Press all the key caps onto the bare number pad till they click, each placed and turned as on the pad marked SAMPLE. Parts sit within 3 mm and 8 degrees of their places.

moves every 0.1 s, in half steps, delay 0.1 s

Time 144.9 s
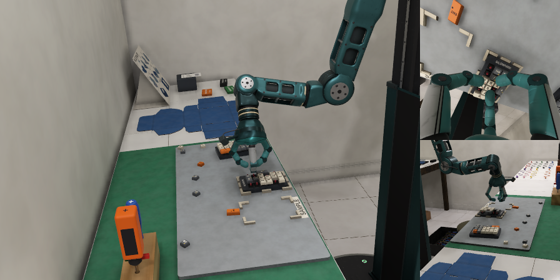C523 R521643527500600500500500600024t500480636i517510637m482510637e587591543

B510500446
B511499438
B512499431
B514499426
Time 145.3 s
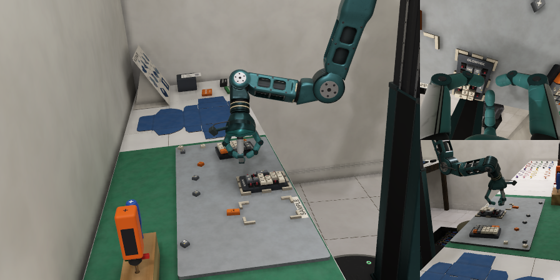C523 R515643545500600500517500599024t500480636i517510637m482510637e583591549

R500500502 B514499422
B515499418
B515499415
B516499415
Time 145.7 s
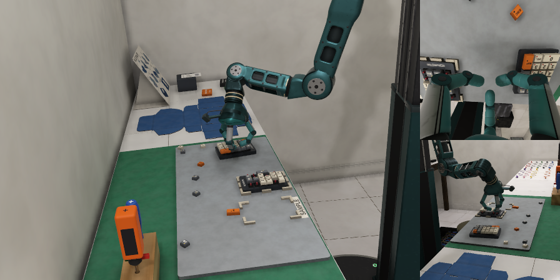C523 R511643570500600500538500592024t500480636i518510637m482510637e578591558

B515499415
B515499418
B514499422
B513499426
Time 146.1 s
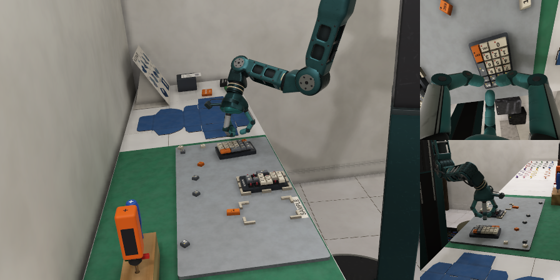C523 R514644597500600500559500580024t500480636i518510637m482510637e576591570

B512499432
B511499439
B510499447
B508499456
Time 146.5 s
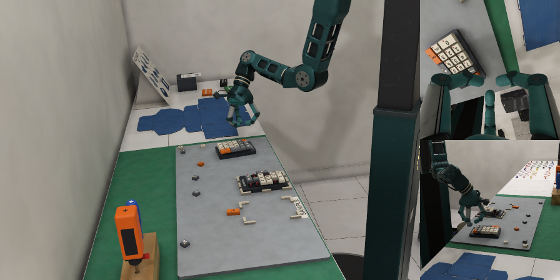C523 R521643617500600500574500568024t500480636i518510637m482510637e577591579

R499500498 B506499466
B504500477
B502500487
R500498497
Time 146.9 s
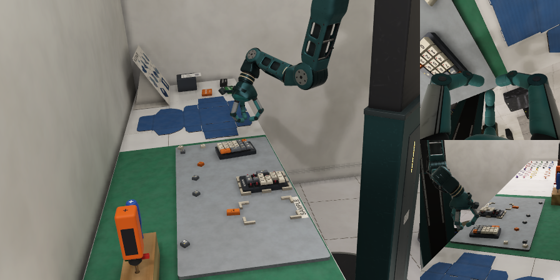C523 R525644626500600500579500561024t500480636i518510637m482510637e578591584

hold
R499500498
hold
hold
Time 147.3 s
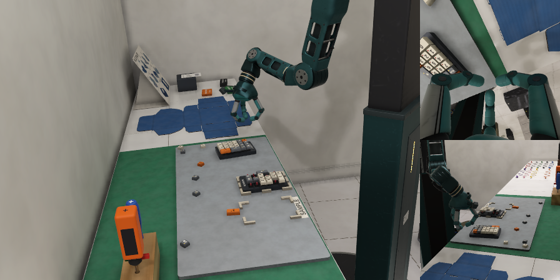C523 R525643626500600500580500560024t500480636i518510637m482510637e578591584

R500500500
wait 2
E507500
E529500
E562501
E596501
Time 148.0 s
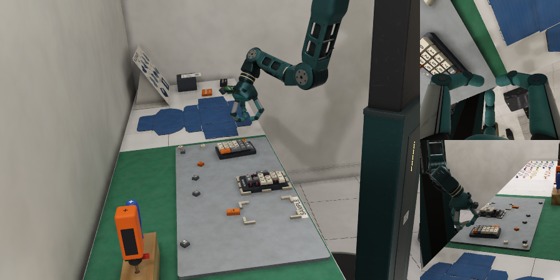C523 R525643626500600500580500560024t500480636i518510637m482510637e578591584

E620501
E627501
E616501
E587501
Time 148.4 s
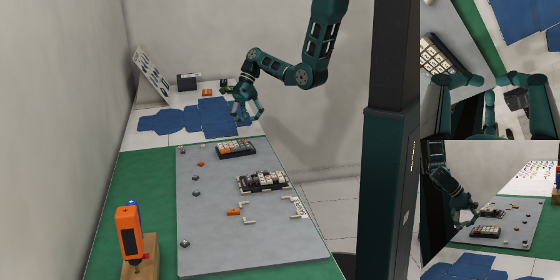C523 R525643626500600500580500560024t500480636i518510637m482510637e578591584

hold
hold
hold
hold
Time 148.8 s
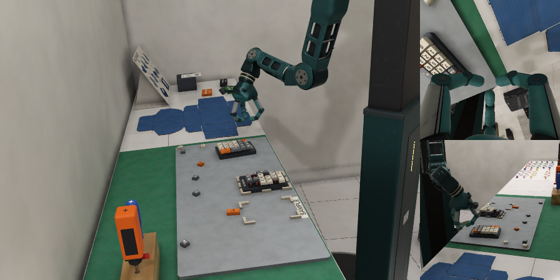C523 R525643626500600500580500560024t500480636i518510637m482510637e578591584

hold
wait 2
R482498496
R463498489
R440500483
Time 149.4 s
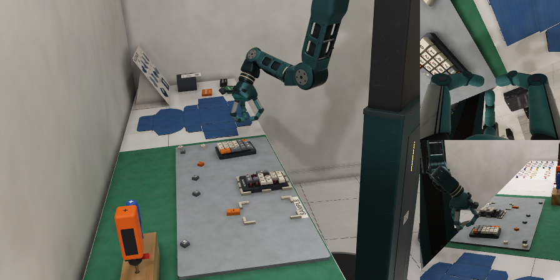C523 R524643626500600500580500560024t500480636i518510637m482510637e577591584

R422504477
R407508473
R399512470
R395516469
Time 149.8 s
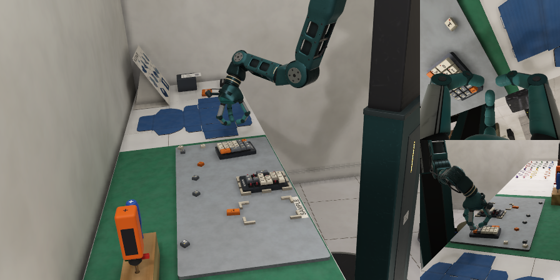C523 R509644622501600500580499560024t500480636i518510637m482510637e570589586

R397518469
R409520473501500504500
R424522477
R450524485
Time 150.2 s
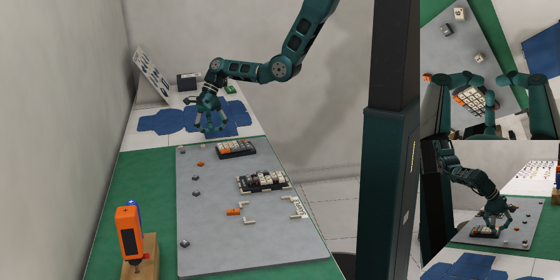C523 R488648616501600500580499561024t500480636i518510637m482510637e556583589

R471520494
R488512498
R496504499500500500500
R500502500
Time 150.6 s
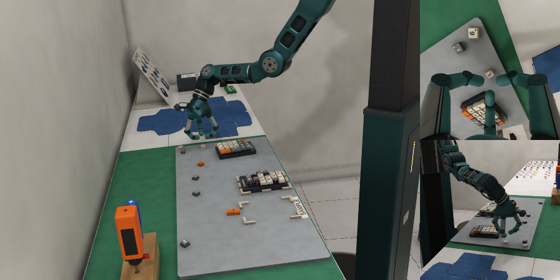C523 R481652613500600500580500560024t500480636i518510637m482510637e550579591

hold
hold
hold
hold
R500520498500490500500
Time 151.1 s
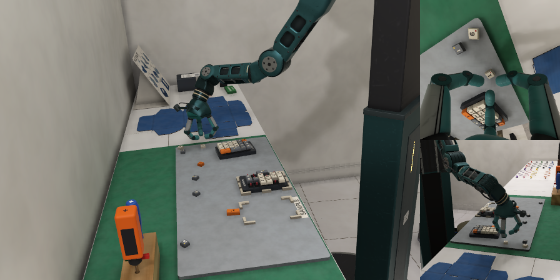C523 R481652613500600500580500561024t500480636i518510637m482510637e550579591

R502540498500484500500
R502544498498486500500
R500534500
R498520500
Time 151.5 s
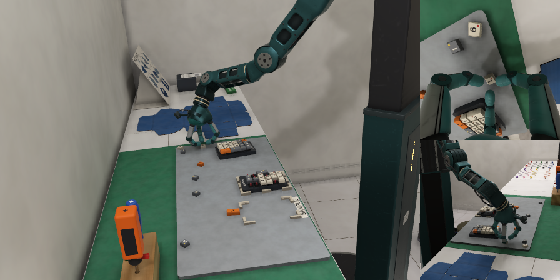C523 R481659613500600500574500567024t500480636i518510637m482510637e546576593

R500510500
R500504500
hold
hold
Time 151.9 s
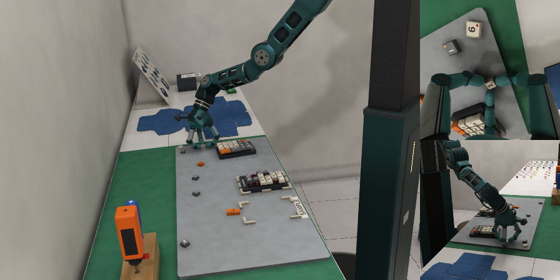C523 R481662613500600500574500567024t500480636i518510637m482510637e544574594

Rt500503500i497498500m503498500
Rt500506500i495497500m505497500
hold
Rt500504500i495497499m505497499
Rt500500499i498499498m502499498
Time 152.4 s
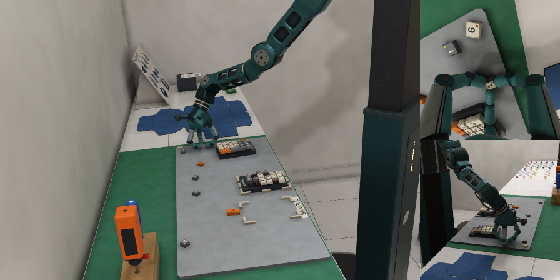C523 R481662613500600500574500567017t500483637i514508637m485509637e544574594

Rt500502497i495497496m505497496
Rt500503496i495497495m506496495
Rt500504497
Ri494496496
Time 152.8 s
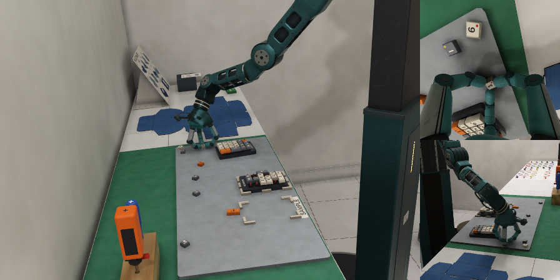C523 R481662613500600500574500567017t500483636i514508637m485509637e544574594

Rt500505497i493496496m507496495
hold
R500498500
R503486496500490502500
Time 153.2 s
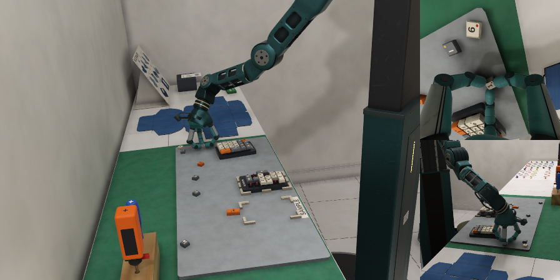C523 R481662613500600500574500567017t500483636i514508637m485509637e544574594

R508474489500476502500
R520462471500452500500
R533454448502430500500
R549456426506412503500
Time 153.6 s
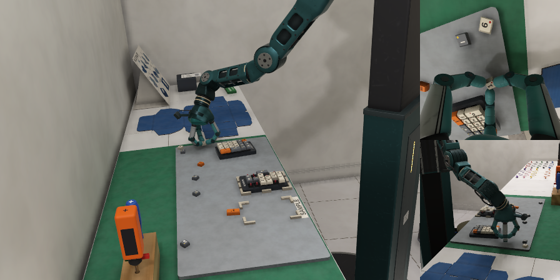C523 R482657610499600500561501579017t500483636i514508637m485509637e547577592

R557464413513400508500
R559474411522396515500
R556480415527396522500
R554488421533398527500
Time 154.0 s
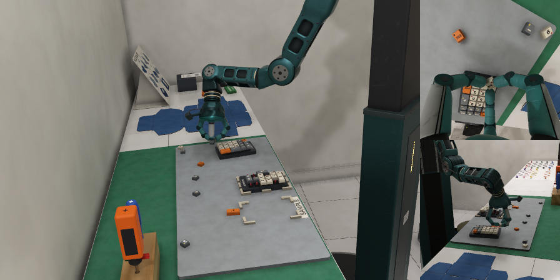C523 R493649595491599507499493600017t500483636i514508637m485509637e558586581

R549492426534400529500
R544494431535402527500
R541494439535400525500
R540496445534398517500
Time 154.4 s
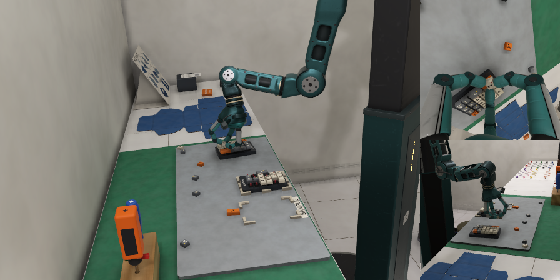C523 R502646579463592514439464571017t500483636i514508637m485509637e577593569

R540498447535398511500
R535498448534398505500
R533498450533396498500
R533498450533396495500
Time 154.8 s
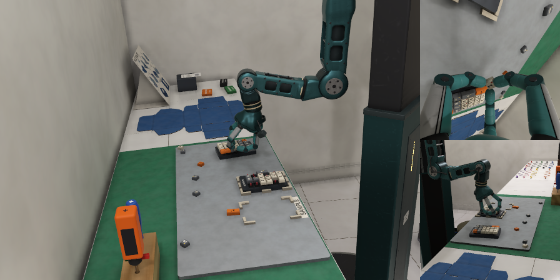C523 R510645568448585502415448503017t500483636i514508637m485509637e591594566

R531498450534398491500m507495494
R532500448532398486500
R532500446531398482500
R534500442531398478500
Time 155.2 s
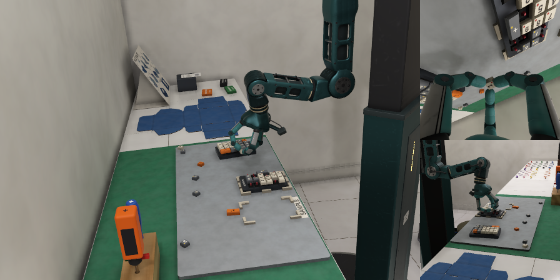C523 R517645557458590486437461433017t500483636i514508637m485509637e594594566

R535500436534398476500
R541504427532400474500
R548506420532402474500i494496496m507495495
R550510416527412478500i494496496m507495495
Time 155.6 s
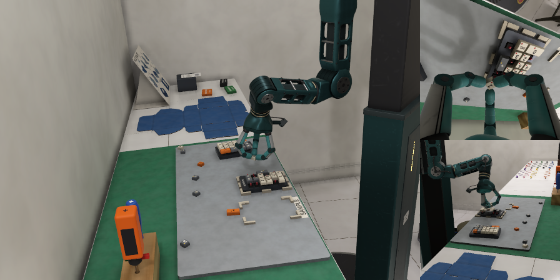C523 R525646544485598488496487401017t500483636i514508637m485509636e591594565

R550514420519424482500i494496496m507494495
R539518441509446491500i494496496m507494495
R526518461503464496500i494496496m507494495
R513512482500482500500i494496496m507494495
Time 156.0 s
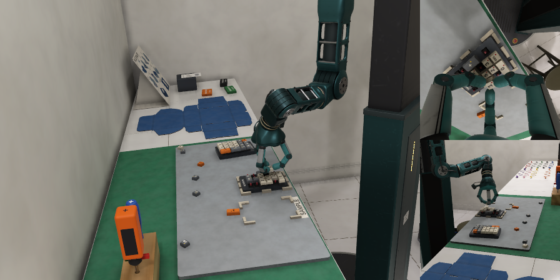C523 R535648529500600500548500412017t500483636i514508637m485509637e588594562

R505506493500492502500i494496496m507494495
Ri494496496m507494495
R500502500498498500500i494496496m507494495
Ri494496496m507494495
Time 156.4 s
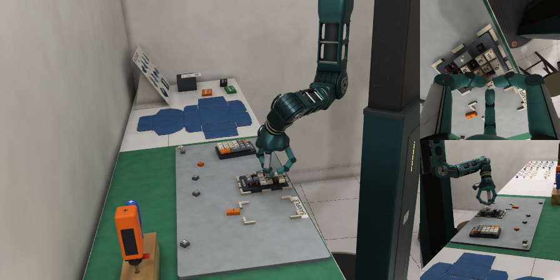C523 R537650526500600501556501417017t500483636i514508637m485508637e589594562

Ri494496496m507494495
Ri494495496m507494495
Rm507494495
Ri494495496m507494495
Ri494495496m507494495
Ri494495496m507494495
R502506502m507494494
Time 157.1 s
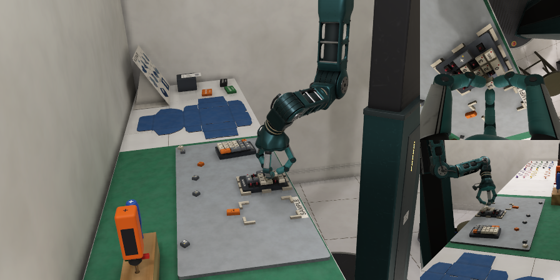C523 R537650526500600500556500417017t500483636i514508637m485508637e589594563

R504510503500498500500m507494494
R503514505m507494494
R504514503500498500500i494495496m507494495
R504516503i494495496m507494495
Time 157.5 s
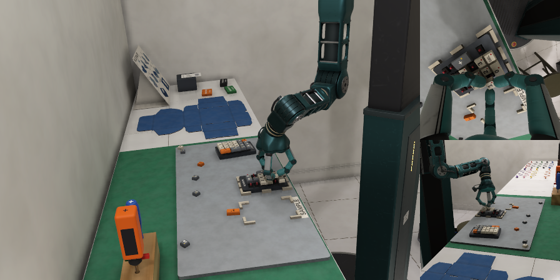C523 R538652527500600500557500418017t500483636i514508637m485508637e589594563

R502514500i494495496m507494495
R500510500m507494494
R498506500t500504498i496496497m505495496
Rt500501499i498499499m502498499
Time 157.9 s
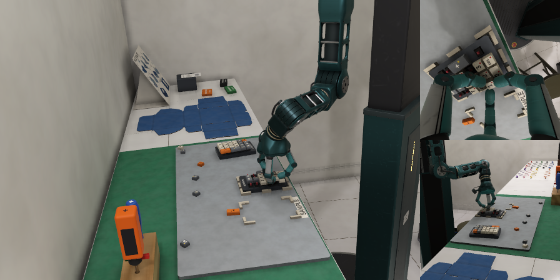C523 R538655527500600500557500418017t500483636i514508637m485508637e590594564

Rt500499500i501500500m499500500
Rt500498500i501501500m499501500
Rt500498500i502501500m498501500
R500500500m498501500
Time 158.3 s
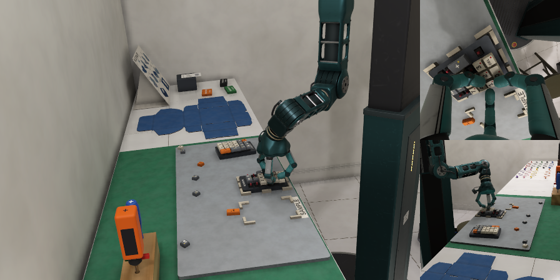C523 R538655527500600500557500418018t500482636i514508636m485509637e590594564

Rt500499500i502501501
R502492500i502501501
R502488498i502501501
R502490498i502501500
hold
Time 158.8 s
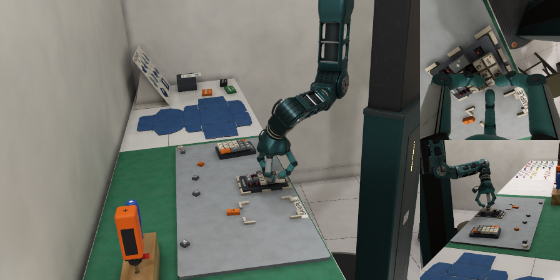C523 R538654527500600500557500418022t500481636i516509637m483510637e590594564

hold
hold
Rt500505501i495497500m505497500
hold
hold
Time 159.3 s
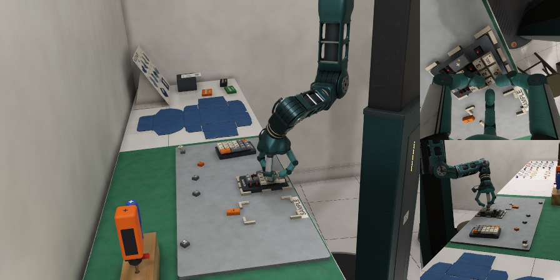C523 R538653527500600500557500418018t500483636i516509637m485509637e590594564

Rt500504500i495497500m505497500
Rt500504500
Rt500501499i497498498m503498498
Rt500502500i498499500m501499500
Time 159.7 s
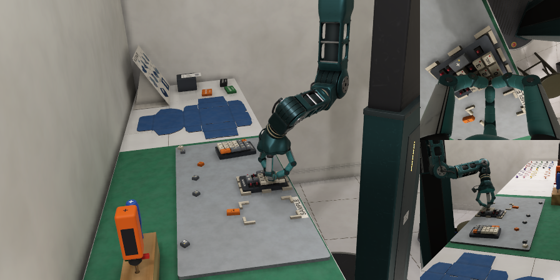C523 R538653527500600500557500418007t500488637i510506637m490506637e590594564

Rt500501499i498499499m502499499
Rt500504498i496498497m504497497
R500502500t500501500i499500500m500500501
R500504500m499501501
R500504500
R500506500
